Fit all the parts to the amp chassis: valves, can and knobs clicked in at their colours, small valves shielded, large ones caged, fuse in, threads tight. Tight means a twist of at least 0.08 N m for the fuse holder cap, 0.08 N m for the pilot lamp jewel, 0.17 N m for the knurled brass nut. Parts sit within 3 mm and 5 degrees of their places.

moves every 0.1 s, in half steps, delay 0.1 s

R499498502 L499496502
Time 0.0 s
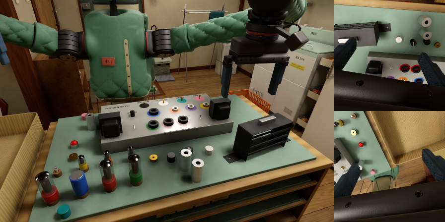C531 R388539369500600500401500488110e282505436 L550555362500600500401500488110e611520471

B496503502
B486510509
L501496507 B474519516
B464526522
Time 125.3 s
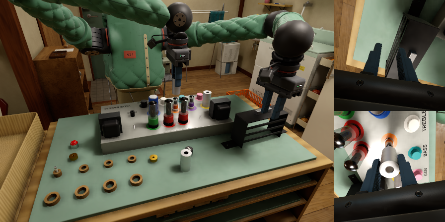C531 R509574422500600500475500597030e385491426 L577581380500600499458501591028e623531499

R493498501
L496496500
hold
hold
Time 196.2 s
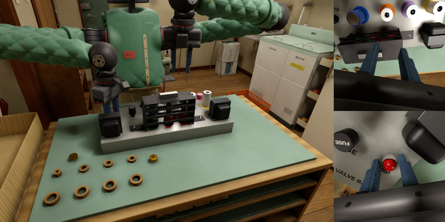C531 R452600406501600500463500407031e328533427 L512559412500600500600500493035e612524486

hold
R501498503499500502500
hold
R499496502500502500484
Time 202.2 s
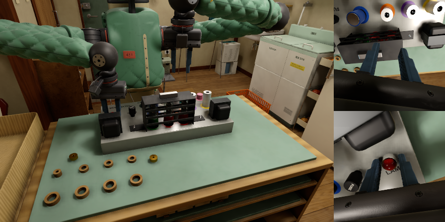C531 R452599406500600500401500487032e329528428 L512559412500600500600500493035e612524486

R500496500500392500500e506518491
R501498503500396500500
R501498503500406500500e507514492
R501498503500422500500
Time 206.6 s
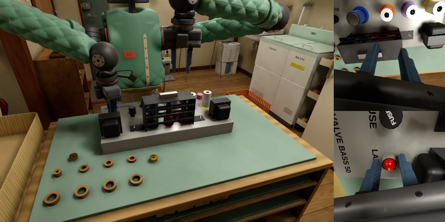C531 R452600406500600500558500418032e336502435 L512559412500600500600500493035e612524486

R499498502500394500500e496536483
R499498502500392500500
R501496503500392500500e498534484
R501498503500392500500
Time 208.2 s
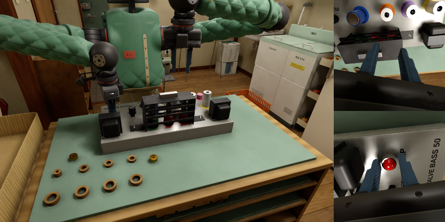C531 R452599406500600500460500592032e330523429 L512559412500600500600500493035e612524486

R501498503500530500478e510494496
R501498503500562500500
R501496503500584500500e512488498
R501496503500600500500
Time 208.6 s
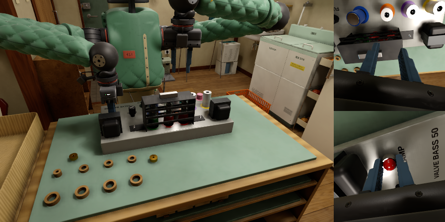C531 R452600406500600500490500599024e330521430 L512559412500600500600500493035e612524486

R501496503500606500500e513484499
R501496503500606500500
R501496503500608500500e513480499
R501496503500606500500
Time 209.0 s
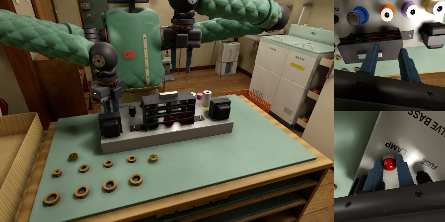C531 R452600406500600501565500576024e331517431 L512559412500600500600500493035e612524486

R501496503500608500500e515480500
R501496503500606500500
R501496503500590500500
R501496503500578500500e515484500
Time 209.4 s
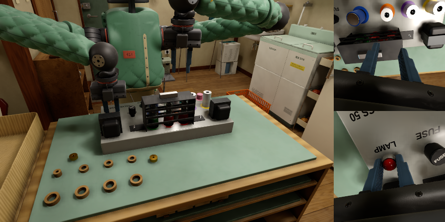C531 R452600406500600500600500508024e333511432 L512559412500600500600500493035e612524486

R501496503500566500500
R501496503500554500500
R501496503500480500500e508510490
hold
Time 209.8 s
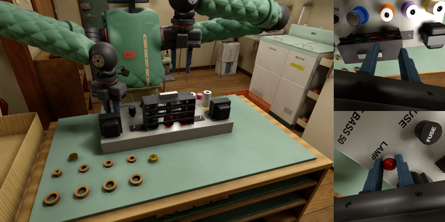C531 R452600406500600500595500469024e334508433 L512559412500600500600500493035e612524486

hold
hold
hold
R501498503500506500500
R501498503499510502500
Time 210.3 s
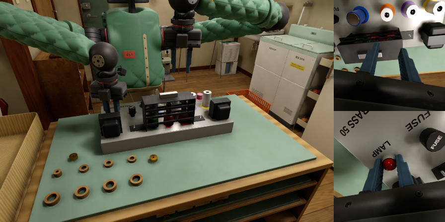C531 R452600406500600500599500483024e334509433 L512559412500600500600500493035e612524486

R501498503499508502500
L501498503
R499498502500502500500
hold
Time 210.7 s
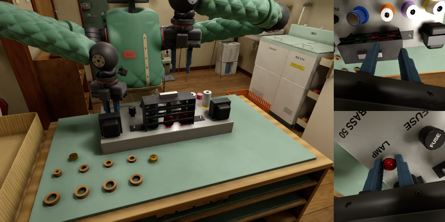C531 R452600406500600500598500479024e334508433 L512559412500600500600500493035e612524486

R499498502500502500511 L500498500
R501496503 L493502486500496500500
L486506471502488501504
R499496502 L480508459504474500500
R499494502 L476510454504458500500
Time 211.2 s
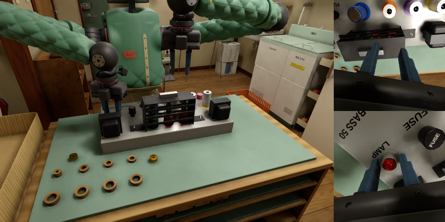C531 R452599406500600500598500478035e334508433 L511560408500600500600500497035e610524484

R499476502 L476510454506444500500e458496459
R498454499 L477510454509434504500e460494465
R492430493497496501500 L476508454509424506500e460500465
R486412481497492501500 L474510451509416506500e462506465
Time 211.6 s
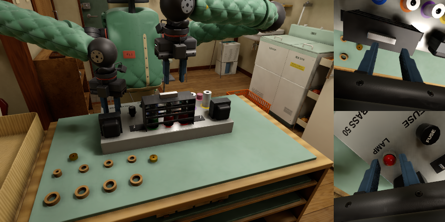C531 R452595406500600500597500478035e333507434 L505562397498600506593500536039e602523477

R476416462496476500500 L474510453508414507500e467506469
R467438448493460501504 L476512452507416509500e474508474
R466458441489442500500 L475518449504416510500e476512475
R466480441487428499500 L475526449503422510500e477516476
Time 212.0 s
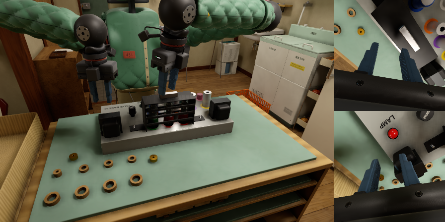C531 R447579398500600497600500495035e328504439 L500565386487599508553500585039e595522471

R467496443486420497500 L474536451503432510500e478522474
R467502443485414494500 L476546452501440509500e477528471
R469512444486416492500 L479566455500454506500e479536472
R471522448489424491500 L482582460499470504500e478546470
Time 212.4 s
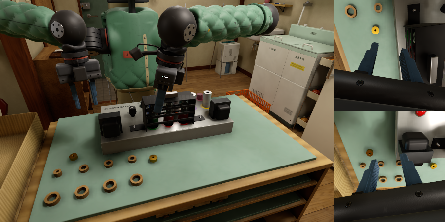C531 R439577385507599489585499552039e319512441 L494574374478598501502499600039e592525467

R471536448490434492500 L487592469499482504500e481554471
R470550451492446493500 L494596478499490502500e484556474
R475568460496464494500 L497586490e487554478
R480580470497482497500 L499568497e491546484
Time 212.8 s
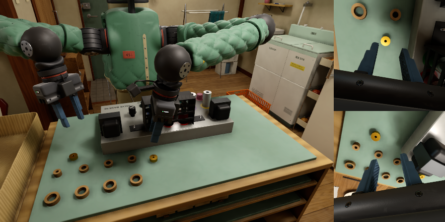C531 R432585373520597489550500587039e312524442 L491594367476597497486499599039e589533463

R488578482498492499500 L499550502e491538485
R495566491 L499532502e490530487
R498548499 L501516503e489518489
R501530503
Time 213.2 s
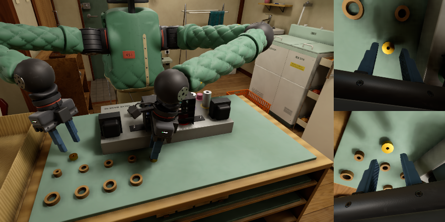C531 R429603367522597490542500591039e310532440 L490606366476597497486500599039e589540461

R501514503
R501502503
hold
hold
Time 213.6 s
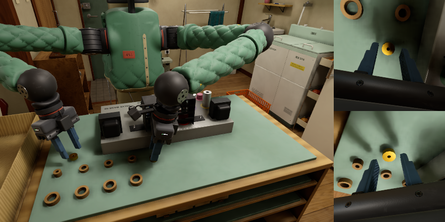C531 R428607368522597490542500591039e310534440 L490607366476597497486500599039e589539461

hold
hold
hold
R503494503
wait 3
L501516503497500501500
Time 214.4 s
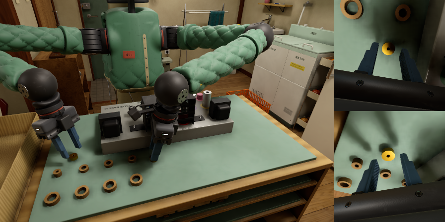C531 R429607368522597490542500591039e310534440 L490607366476597497486500599039e589539461

L501534503497500501471
L502526501
L502506501
hold
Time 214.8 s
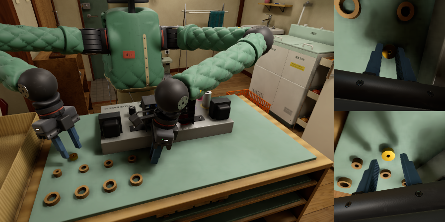C531 R429607368522597490542500591039e310534440 L490612366476597496486501599024e589542461

hold
hold
L501478503
L502454505e491488496
L506428507e493470501
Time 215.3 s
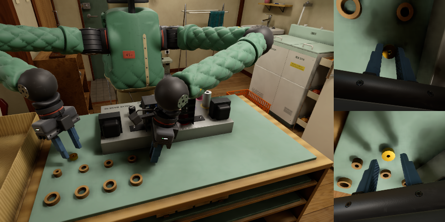C531 R429607367522597490542500591039e310534440 L490609366476597496486501599023e589542461

L509410510
L515400517
L521400523500498500500e506464513
L532402532500492500500e516458524
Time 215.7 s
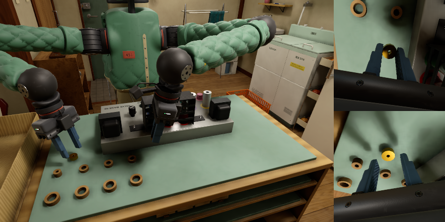C531 R429607368522597490542500591039e310534440 L492590368476597496486501599023e591534464

L540408540500488500500e526464532
L549420550502480501500e536470540
L555432557502472501500e544472550
L565444563500464500500e552474560
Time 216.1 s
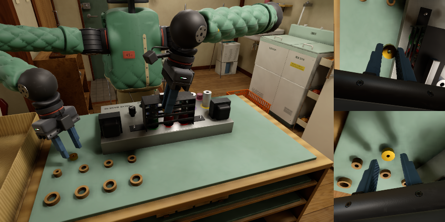C531 R429607368522597490542500591039e310534440 L502572378477597493473501596023e599523474

L569456569500458500500e557478568
L570464571500456500500e557482573
L572472572500458500500e554486574
L566484565500466500500e547496566
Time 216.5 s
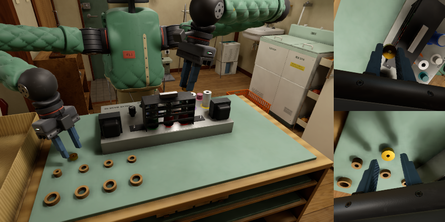C531 R429607368522597490542500591039e310534440 L516563392480597485445501583023e612516491

L560498559500474500500e543508558
L548534547502484501500e536524540
L536568538502492501500e531538525
L523590524e523548507
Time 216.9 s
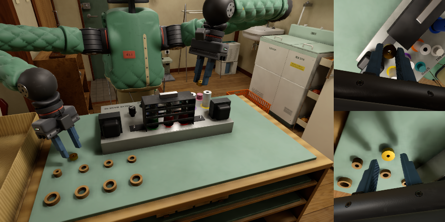C531 R429607368522597490542500591039e310534440 L528568404482597482431501573023e623517506

L514594514e514542497
L507582509
L504564506
L500546504
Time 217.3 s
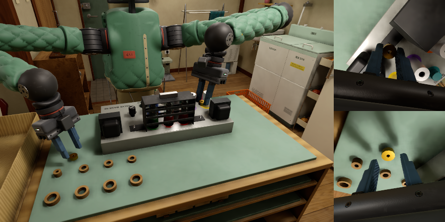C531 R429607368522597490542500591039e310534440 L531587406482597483431501572023e627525508

L499532504
L499514502
hold
L501496503
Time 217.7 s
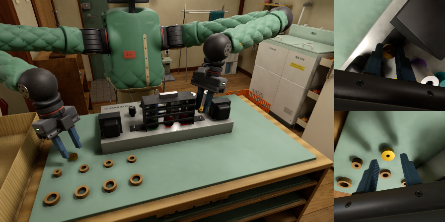C531 R429607368522597490542500591039e310534440 L531593406482597482431501572023e628529507

hold
L501498503
L500502500
L500506500
L499508502
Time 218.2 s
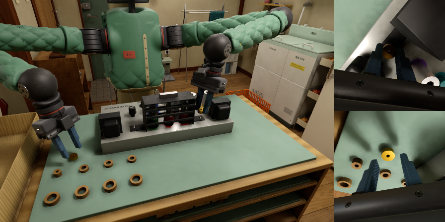C531 R429607368522597490542500591039e310534440 L531594406482597482431501572023e628529507

L501506503
L501506503
L501506503e494502489
L501508503
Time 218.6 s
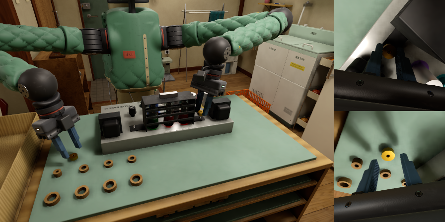C531 R429607368522597490542500591039e310534440 L531596406482597482431501572023e628530507

L501506503
L501508503
L499506502
hold
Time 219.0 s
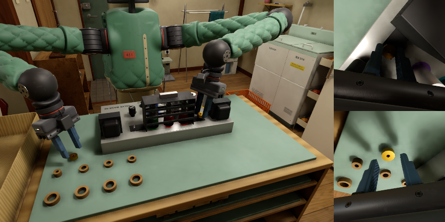C531 R429607368522597490542500591039e310534440 L531598406482597483431500572023e628530507

L499504502
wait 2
R500508500
R498518499498500499500
R498522499
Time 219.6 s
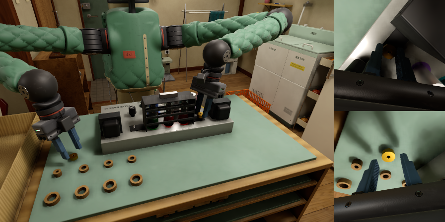C531 R429608367522597490542500591039e310534439 L531598406482597483431500572023e628530507

R499518502
R501510503
hold
hold
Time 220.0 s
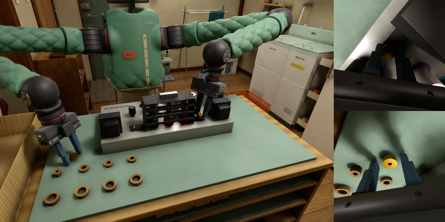C531 R429612367522597489542500591039e310536439 L531598406482597483431500572023e628530507

R501496503500500500471
hold
hold
hold
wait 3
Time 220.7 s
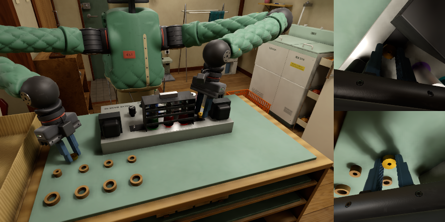C531 R429612367522597489542500591022e310536439 L531598406482597483431500572023e628530507

hold
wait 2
R501476503e511490494
R501454503e510484496
R507428505e512476496 L501504503498500499500
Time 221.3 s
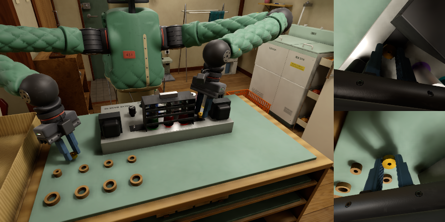C531 R429611367522597489542500591022e310535439 L531598406482597483431500572023e628531507

R514412508500498500500e514468497
R526402515500492500500
R539404520500486500500
R553414528500470500500
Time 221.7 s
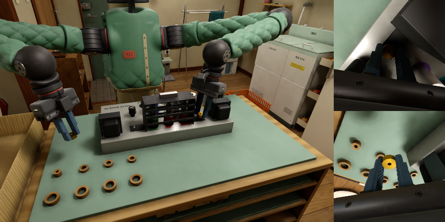C531 R433590369523597490538500592022e311528440 L531598406482597482431501572023e628530507

R566424535499452502500e548474472
R574440541500434500500e560480464
R576456541500424500500e562494458
R577470544500416500500e569504452
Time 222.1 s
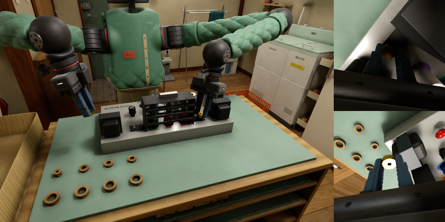C531 R447576377525597500499501600022e320522436 L531598406482597482431501572023e628531507

R577484544500418500500e573504452
R575498543501426498500e574508454
R570514541501438498500
R561542535500456500500
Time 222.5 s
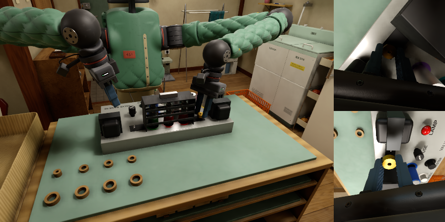C531 R464574386521597513443501583022e333522428 L531598406482597482431501572023e628530507

R550564526500476500500
R530568516e534532475
R513560510e519526484
R502544505498500499500
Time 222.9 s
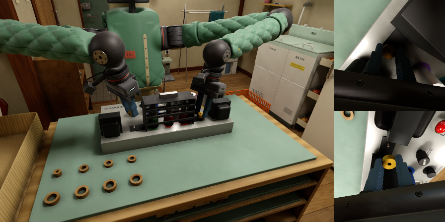C531 R473588390518597517431500572022e343527421 L531598406482597482431501572023e628530507

R499528502
R499514502
hold
hold
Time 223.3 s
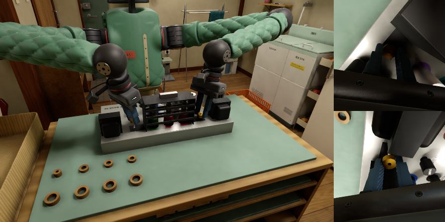C531 R473594391518597516431501572022e343530420 L531598406482597482431501572023e628530507

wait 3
R497498501
R496498500
hold
hold
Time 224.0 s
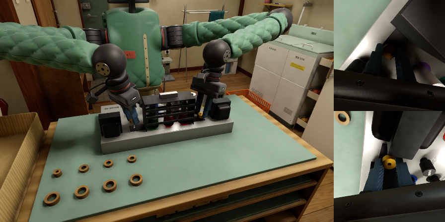C531 R473594391518597516431501572022e343530420 L531598406482597482431501572023e628530507

hold
R501500503
R503504503
R503506503502500501500
R501506503
R499506502
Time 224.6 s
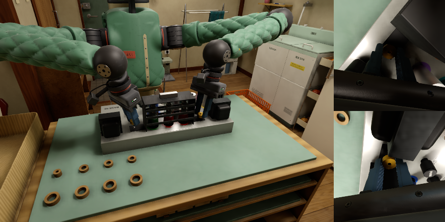C531 R473595391518597517431500572022e343531420 L531598406482597482431501572023e628531507

R499506502
R499506502
R499506502
R499508502
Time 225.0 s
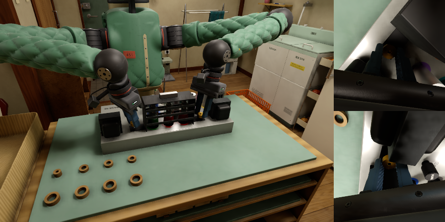C531 R473597391518597517431500572022e343532420 L531598406482597482431501572023e628530507

R499506502
R499504502
hold
hold
R502504501500532500500e500498500 L499504502501532498500
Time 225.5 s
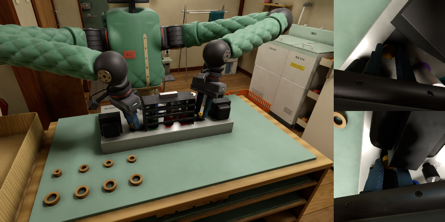C531 R473598391518597517431500572022e343533420 L531598406482597482431501572023e628531507

R502504501498564499500 L499504502501564498500
R500504500497576501500e492478510 L499504502499576497500
R500504500500580500500 L499504504498578499500e491528475
R500504500500576500500 L499504504498576499500
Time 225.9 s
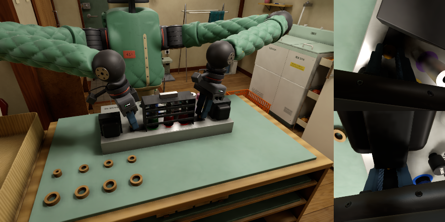C531 R473598391523597510456501590022e340529422 L531598406478597488456501590023e628534505

R500504500499576502500 L499504504499578497500e485518468
R500504500499578502500 L501504503498578499500
R499504502500568500510 L501504503500566500510
R501504503500508500507e511500494 L501504503500508500506e492508488
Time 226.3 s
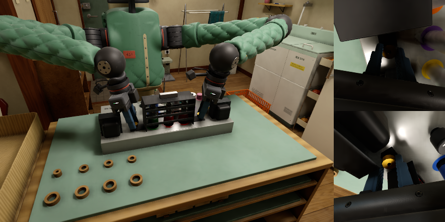C531 R473598391524597495520500598022e340522424 L531598406476597504520501598023e626537501

R501502503501446503500 L499504502500446500500e503492508
R501502503501418503500 L499498502500418500500
R499498504500414500500 L499496502500414500500
R497496503501414498500 L499496502500414500500e502480512
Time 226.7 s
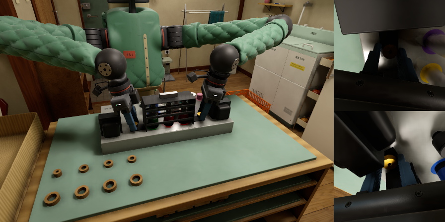C531 R474599390523597501496500600029e340525423 L531599406475597498495500600029e627536503

R499496504501410498500 L499496502500412500500
R499498504500410500500e535528477 L499494502500412500500
R499500504500424500485 L499498502500424500485
R499498502500486500500 L499498502500484500500
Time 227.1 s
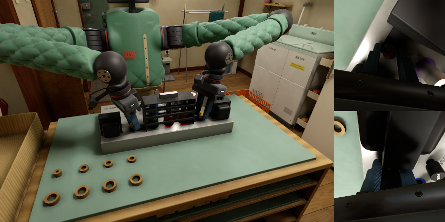C531 R473599391518597516435500576029e343532420 L531599406481597484435500576029e628531507

R500498500500552500500 L497496501500552500500e497518486
R500496500498582499500 L497496501500582500500
R498496499498590499500e488474513 L497496501498588499500e493528475
R500496500500592500500 L497496501498592499500
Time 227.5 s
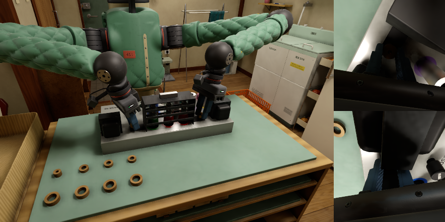C531 R473599391521597512451500587024e341530421 L531599406479597488451500587023e628533506

R500496500500590500500 L497496503500590500500e483524463
R499496502500586500500 L497498503500588500500
R499496502500576500510e516470502 L497496503498576499510
R499496502500514500505 L499496504500514500507
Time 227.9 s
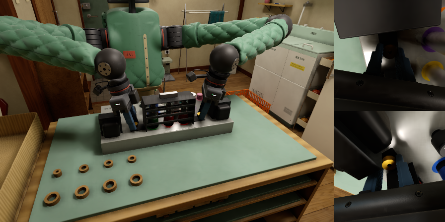C531 R474599391524597496517500598024e340523424 L531599406476597504517500599022e626537501

R499496502500446500500 L499498504500448500500e503494508
R499498504500416500500 L499498502500418500500
R499498504500410500500e515542480 L498496499500410500500e507484516
R499498502500412500500 L498498499499412502500
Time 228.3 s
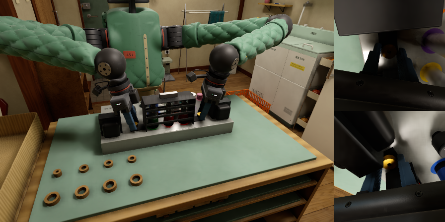C531 R474599391524597501496500600029e340525423 L531599407476597499496500600029e627536503

R499498502500412500500 L499496502497412501500e499480508
R499498504500414500500 L501498503500412500500
R499496504500426500485e532524480 L500496500500426500484
R497498501500486500500 L497496501500488500500
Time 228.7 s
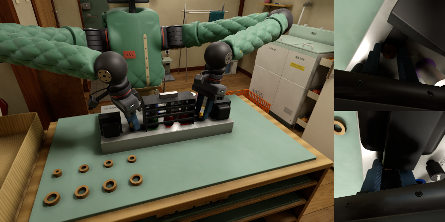C531 R473599391518597516435500576029e343532420 L531599406482597483434501575029e628530507

R500498500500552500500 L499496502500552500500e497520486
R498498499500584500500 L499496502500582500500
R498498499500590500500e489474511 L497496501500588500500e491528475
R498498499500590500500 L499496504500590500500
